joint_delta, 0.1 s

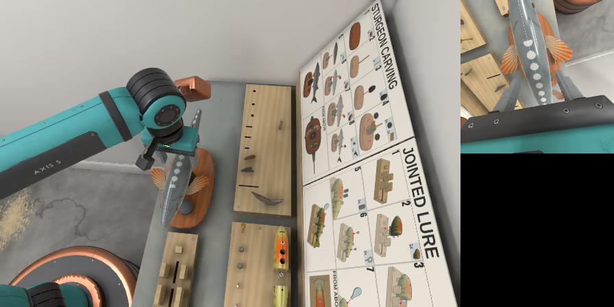R joints 23 -2 95 0 88 -46, 589 -222 1033, 0 0 -100, -39 92 0, 67. Base. Camera 390 -524 1645, 40 30 -87, 56 -83 -3

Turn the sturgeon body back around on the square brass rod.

R499500529500472498500
